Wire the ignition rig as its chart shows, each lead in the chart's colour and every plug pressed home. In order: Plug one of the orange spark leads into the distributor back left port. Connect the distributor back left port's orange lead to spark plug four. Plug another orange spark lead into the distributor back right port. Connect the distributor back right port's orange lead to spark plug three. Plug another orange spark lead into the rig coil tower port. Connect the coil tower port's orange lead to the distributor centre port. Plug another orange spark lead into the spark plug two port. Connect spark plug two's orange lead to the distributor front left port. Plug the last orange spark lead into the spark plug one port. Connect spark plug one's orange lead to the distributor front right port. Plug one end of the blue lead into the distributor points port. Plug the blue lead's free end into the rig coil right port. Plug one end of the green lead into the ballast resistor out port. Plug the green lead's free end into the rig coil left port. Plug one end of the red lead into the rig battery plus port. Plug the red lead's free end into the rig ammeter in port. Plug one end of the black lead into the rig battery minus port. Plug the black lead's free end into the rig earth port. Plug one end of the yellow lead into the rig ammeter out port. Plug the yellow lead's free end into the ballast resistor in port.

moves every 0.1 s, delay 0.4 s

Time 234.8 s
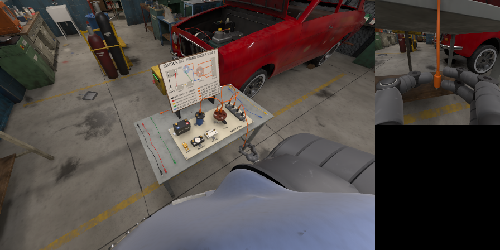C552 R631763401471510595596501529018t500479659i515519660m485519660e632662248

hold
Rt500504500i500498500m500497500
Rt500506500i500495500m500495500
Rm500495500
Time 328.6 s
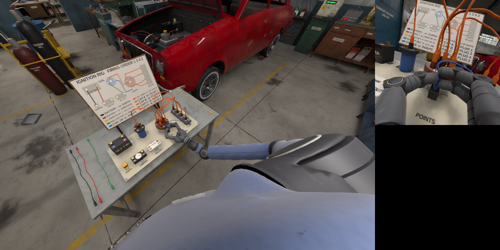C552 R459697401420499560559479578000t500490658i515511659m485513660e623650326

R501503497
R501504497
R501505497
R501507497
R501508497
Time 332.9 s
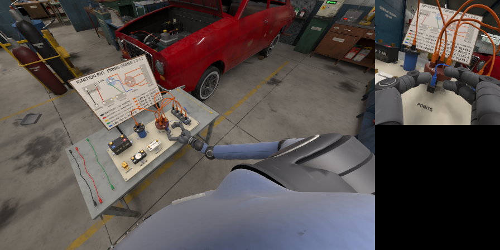C552 R468692396418502557555479581023t500477658i515522660m485522660e632644325

R535494531497478486500
R533494532498477486500
R529496531499479486500e496465529
R524496529500480487500
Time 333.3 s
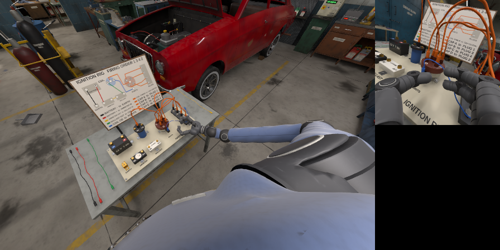C552 R485688403408517535531477592023t500477658i515521660m485522660e648618334

R520497528501481487500
R517498531503480485500e474494531
R513499532504479484500e463502536
R509500532504478484500e452505542
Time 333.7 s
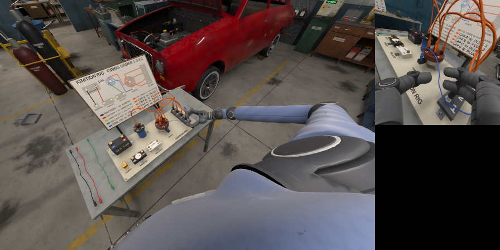C552 R498687415406534508499476597023t500477658i515521660m485522660e651600344

R505501532505478484500e443502548
R500502527506480486500
R497501524506482487500
R495502524507482487500
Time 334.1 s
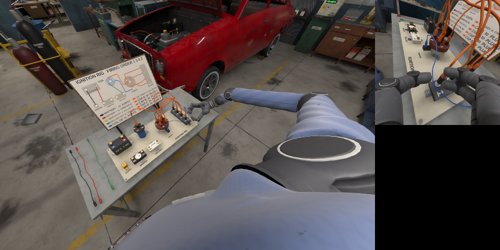C552 R505688427416552485468474591023t500477658i515521660m485522660e642597355

R493503526509481487500
R491505528510479487500
R490506529512478487500
R488505530513477487500e421472536
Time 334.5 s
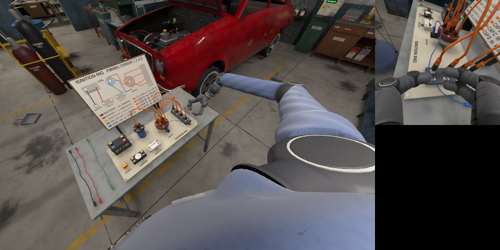C552 R507690438432567470442475577023t500477658i515521660m485522660e623595371

R488505529515476488500e426466531
R487503530516475489500e428465524
R489503529517476491500e439474518
R489502529517475493500
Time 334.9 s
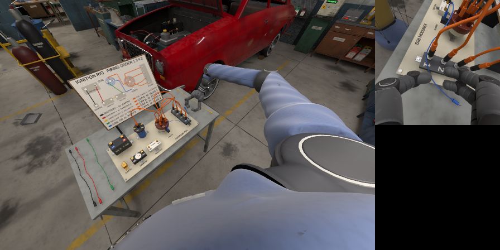C552 R505694450453581464419477553023t500477658i515521660m485522660e597587387

R490505528518475495500
R489506527518476497500
R490509526517476499500
R490511523515478500500
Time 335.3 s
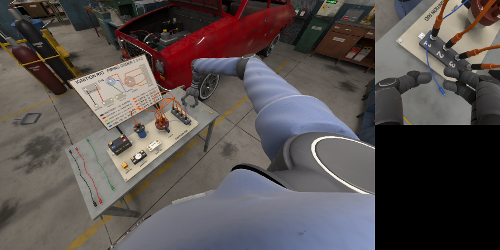C552 R502697462475592470404480518023t500477658i515521660m485522660e573575397

R491514517513483500500
R493515512510488501500
R495516506506492501500
R496514503504496501500
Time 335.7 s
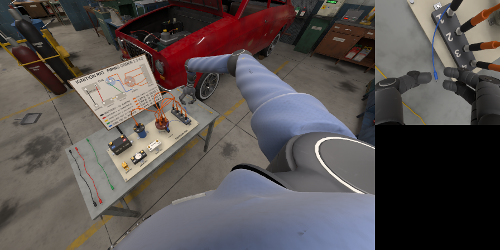C552 R499702474485598485404482480023t500477658i515521660m485522660e562571399

R496507500
hold
hold
R500498498
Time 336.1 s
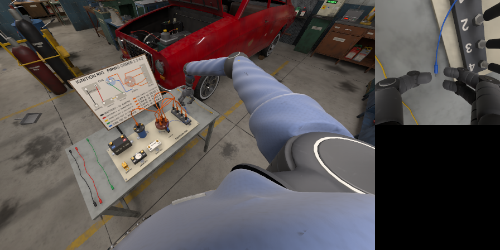C552 R496709479486599492409484463023t500477658i515521660m485522660e559574399

hold
hold
R502506495502499495500
R504515492503498492500
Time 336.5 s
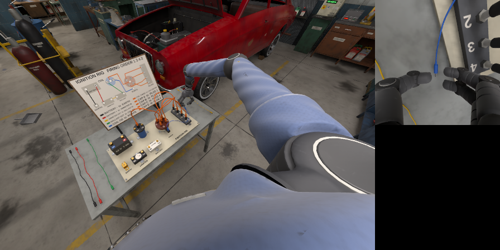C552 R496710479486599494409484462023t500477658i515521660m485522660e559575399

R502520491503498492500
R502521494502499495500
R500519496
R500515498501500499500
R500511498
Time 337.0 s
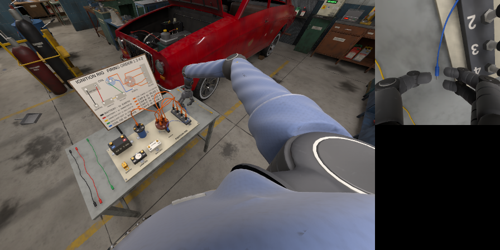C552 R497713478491600496409490461023t500477658i515521660m485522660e556576399

R500510497
R500510497i500502502
Ri500503503
Ri500503504
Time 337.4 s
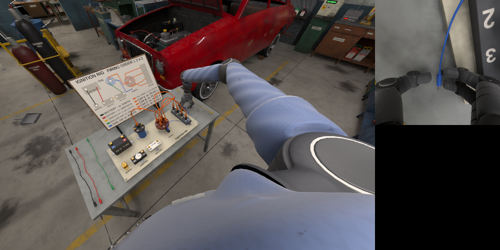C552 R498722477495600497409495460022t500477658i515520659m485522660e552581398

hold
Ri500504505
hold
Rt500504500i500501504m500496500
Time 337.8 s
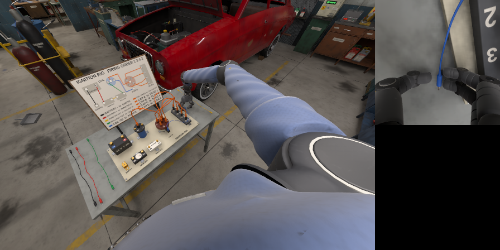C552 R497722479494600496409493460022t500477659i515520657m485522660e551582399

R500505496t500505500i500499503m500495500
R500502496i500498502
R500502496t500504500i500498502m500495500
Rt500503500i500497501m500495500
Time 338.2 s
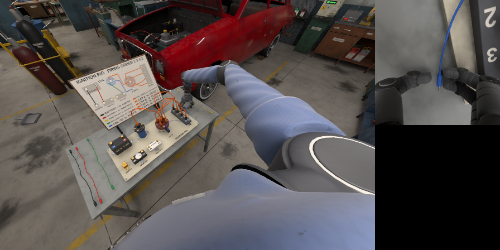C552 R497722478493600496409492460022t500477659i515520658m485522660e551582398

Rt500503500i500497501m500495500
Rt500503500i500497501m500495500
Rt500504500i500497501m500495500
Rt500504500i500497501m500495500
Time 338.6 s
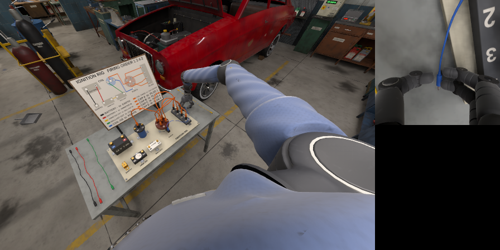C552 R497722478494600496409493460013t500482659i515519659m485517660e552582398

Rt500499500i500496501m500500499
Rt500498499m500500499
Ri500499501
Rt500504498i500499499m500496499
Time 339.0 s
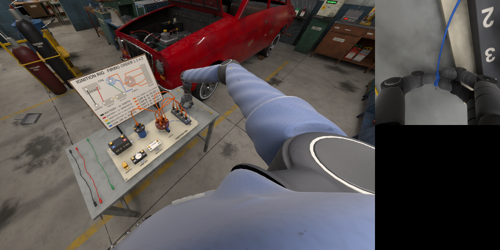C552 R497722478494600497409494460007t500485659i515517659m485512661e552581398

Rt500508496i500496498m500494497
Rt500510495i500494497m500492496
hold
Rm500489494
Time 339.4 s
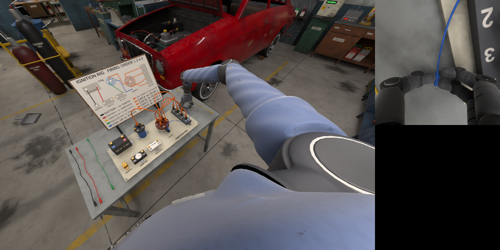C552 R497722478494600497409494460008t500484659i515516660m485512660e552581398

Rt500506497i500496499m500488493
Ri500496500
R502504498
R503505498
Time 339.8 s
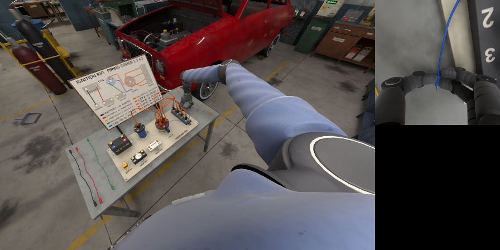C552 R497722478495600497409494460005t500488657i515515658m485514662e552581398

R505507499m500487492
R507507500
R508507500t500506497i500495498m500489494
R506507500
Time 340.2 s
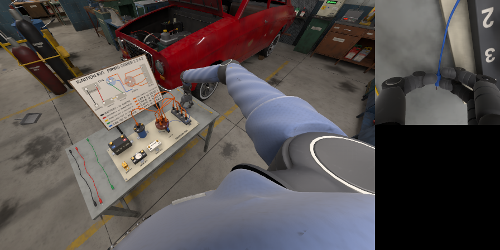C552 R497722478495600497409494460004t500488657i515515658m485514662e552581398

hold
hold
R503505499t500504499i500500501m500491497
R504505499t500501500i500500501m500496499
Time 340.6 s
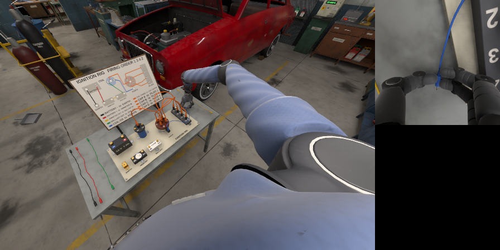C552 R499722479495600497409494460003t500489656i515513657m485515662e552582398

R504505499t500499500i500501500m500500501
Rt500497500i500503500m500502500
Rt500496500i500505501m500503500
Rt500495500i500506502m500505501
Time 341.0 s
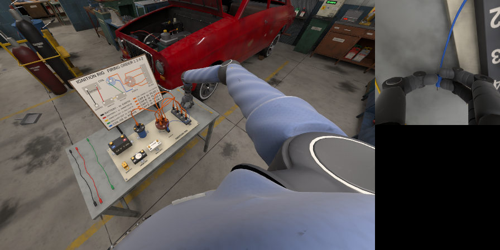C552 R499722479495600498409495459002t500490656i515511656m485516661e553582398

Ri500506502
Ri500506503m500504502
Ri500505503m500505502
Ri500505503
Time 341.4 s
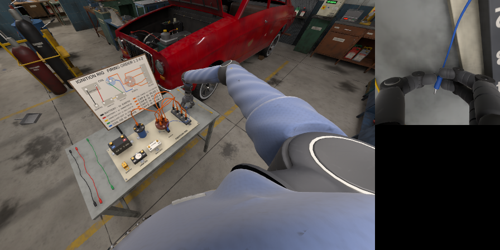C552 R500723478496600498409495460006t500486656i515512654m485518660e553582398

Rm500505503
Ri500505503
hold
Rt500503503i500502506m500496501
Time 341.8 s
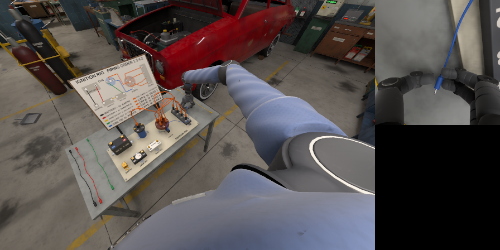C552 R500723478496600498409495460012t500483656i515516655m485520660e553582398

Ri500501505m500495500
Ri500500504m500498500
Rt500503500i500499503m500501499
Ri500498502
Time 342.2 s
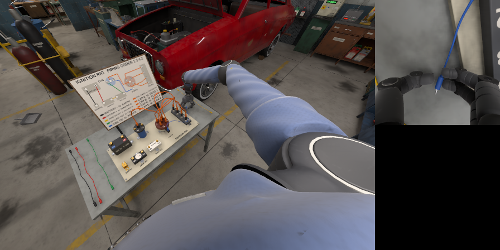C552 R500723478496600498409495460013t500483656i515517656m485520660e553582398

Rt500502501i500497502
Rt500502501i500497502
Rt500499501i500502502m500499500
Rt500501499i500499500m500496499
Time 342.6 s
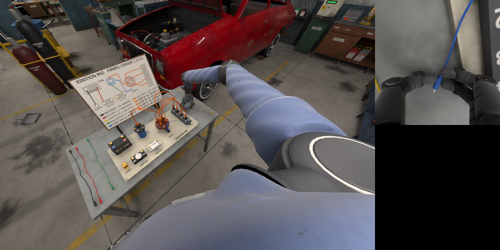C552 R500723478496600498409495460006t500487658i515514658m485518660e552582398

hold
Ri500499501
hold
Rt500502499i500499501
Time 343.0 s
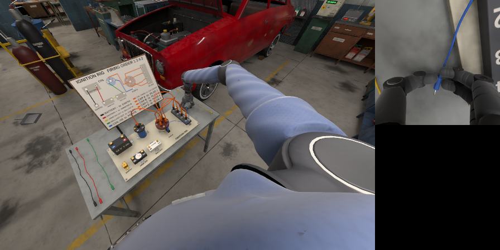C552 R500723478496600498409495460004t500489658i515512658m485519660e552582398

Rm500498499
Rt500503499i500498501m500497499
hold
Rt500503498i500497500
Rt500504498m500496498
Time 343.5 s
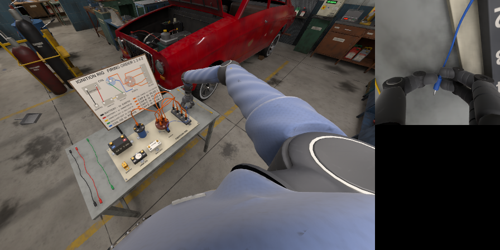C552 R500723478496600498409495460003t500489657i515512658m485517659e552582398

Ri500497500
Rt500505498i500496500m500495498
hold
Rt500505497i500496499m500494497
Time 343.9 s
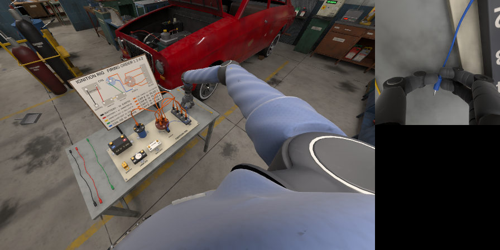C552 R500723478496600498409495460002t500490657i515512658m485516659e552582398

Ri500495499
Rt500505497
hold
hold
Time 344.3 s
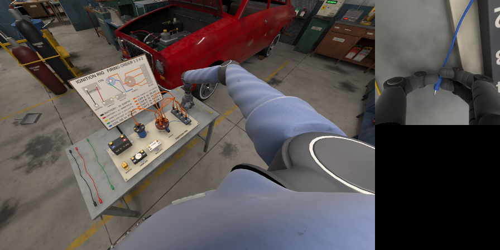C552 R500723478496600498409495460001t500491657i515511658m485516659e552582398

R502500498
R504500499
R506499499
R507499499
R507498499m500494498
R506498499
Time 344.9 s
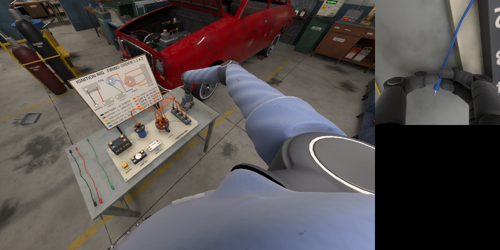C552 R500723478496600498409495460000t500491657i515510657m485516659e553582398

Rt500506497
hold
Rm500493497
hold
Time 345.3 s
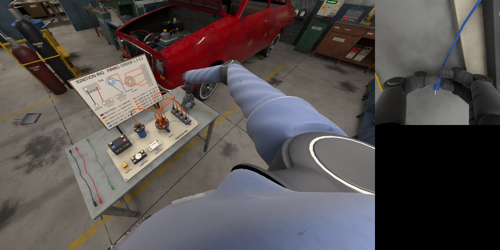C552 R502723478496600498409495460000t500491657i515510658m485516659e554582398

Ri500497499
hold
Rt500506497
Rt500505497i500499500
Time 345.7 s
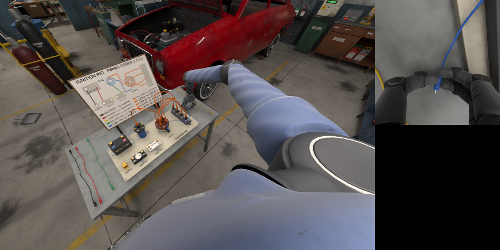C552 R503723478496600498409495460000t500491657i515509658m485516660e555582398

Rt500498499i500504501m500497498
Rt500490501i500511503m500503500
Rt500486502i500514503m500506500
Rt500487502i500514503m500507501
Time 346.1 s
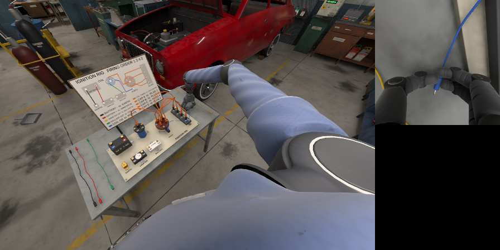C552 R503723478496600498409495460000t500492657i515507657m485516660e555582397

Rt500493502i500511502m500504501
Rt500496501i500508502m500501500
Ri500506502
hold
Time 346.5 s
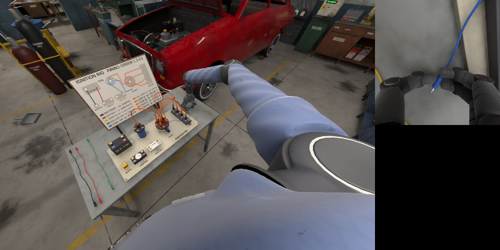C552 R503723478496600498409495460011t500483658i515514658m485518660e555582398

hold
Ri500502501
Rm500499500
R500499498i500501501
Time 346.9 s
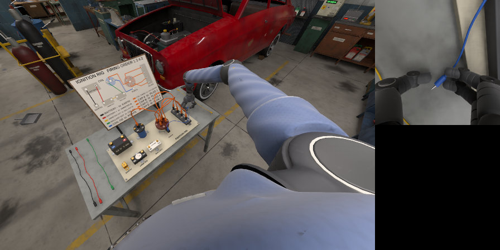C552 R503723479496600498409495460024t500477658i515524660m485522660e555582398

R500497498500501500500
R500494498500502500500i500500501
R500490498500504500500t500500501i500499501
R500486498500506500500t500501500i500498500
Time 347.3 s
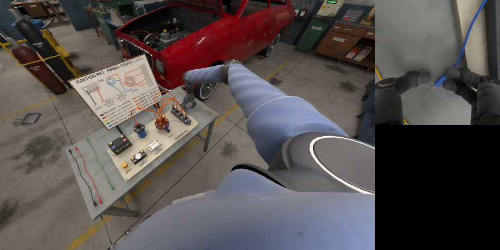C552 R503723479496600498409495460025t500476658i515524660m485522660e555582398

R500484498500507500500
R500485498500507500500i500498499
R500486498500506500500
R500489499500505499500
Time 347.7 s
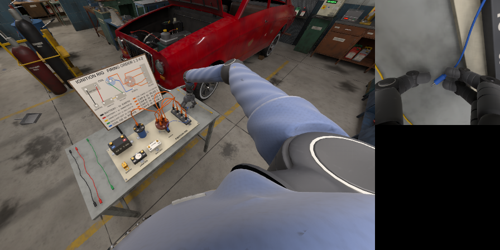C552 R503721478496600498407495462025t500475659i515524661m485521660e557581398

hold
R499497498
hold
hold
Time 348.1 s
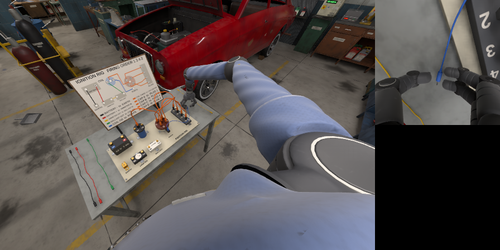C552 R503716478495600499404495472023t500476659i515522660m485521660e560578398

hold
R496499498501505499500
R493502498501510497500
R492509497501511497500
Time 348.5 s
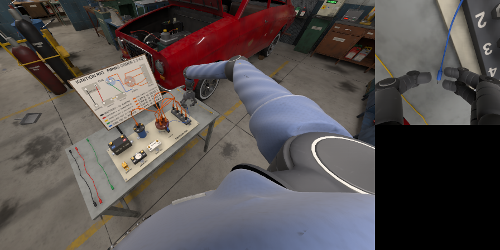C552 R503715478496600499404496474023t500476659i515522660m485521660e560577398

R495515497501508498500
R499517497
R499514498
R500510499
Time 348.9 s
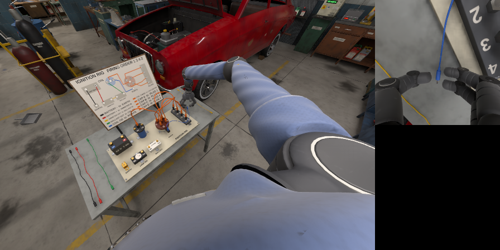C552 R501716478498600500402498482023t500476659i515522660m485521660e558578398

R500508498
R500505497
R499504497i500502501m500501500
hold
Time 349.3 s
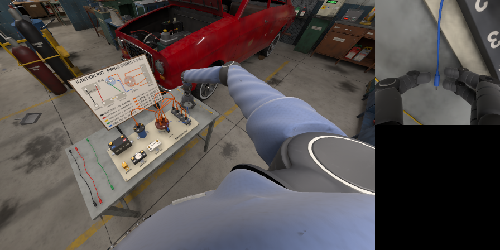C552 R500722478499600500401499487022t500476659i515521660m485521660e554583397

hold
R499502497t500504501i500496501m500496501
R498500498
Rt500504501i500496501m500496501
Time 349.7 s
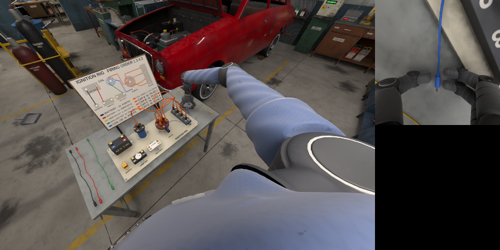C552 R501723479499600500401499488021t500477658i515520659m485521659e553585397

Rt500503500i500496500m500495500
Rt500503500i500496500m500495500
Ri500496500m500495500
Rt500503501i500496501m500496501
Rt500503501i500496501m500499501
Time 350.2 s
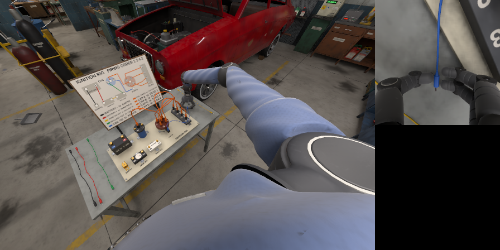C552 R500723479499600500401499487014t500481658i515517660m485518660e553585397

Rt500498501i500499501m500501501
Rt500502499i500498499m500497499
Rt500506497i500495497m500494497
Rt500509495i500493496m500492496
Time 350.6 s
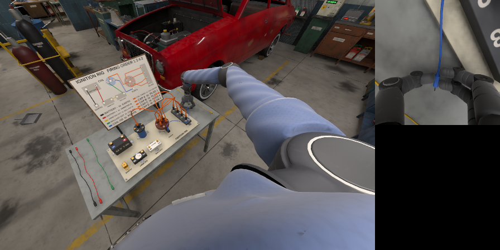C552 R500723479499600500401499487006t500484658i515512660m485513660e553585397

Rt500508496i500494497
hold
hold
hold
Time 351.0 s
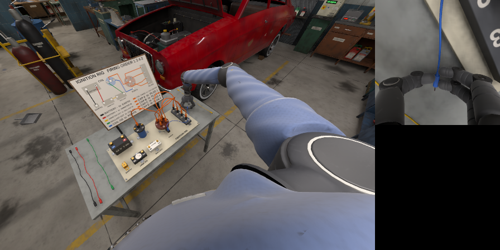C552 R500723479499600500401499487005t500484658i515511660m485512660e553585397

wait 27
R503489496499503500500t500509495i500493496m500492496
R505477493499507500500t500514492i500489494m500488494
R509466489498514500500t500515491i500488493m500487493e521484502
R513464483497521501500i500488494e528484502
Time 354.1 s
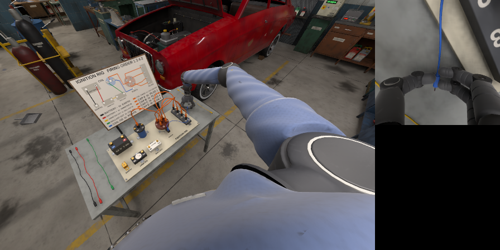C552 R500723479499600500401499487003t500485657i515510659m485511659e553585397

R516465480496527502500t500515491m500486493
R517471477495529503500i500487493
R516475476495530503500
R515477476494530504500
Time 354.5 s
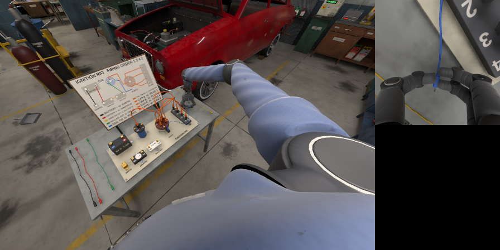C552 R502716476499600499400499497002t500486658i515510659m485511659e560580397

R515478474494530505500
R515478472494530505500e544500487
R514479471495530506500
R512480470495530507500
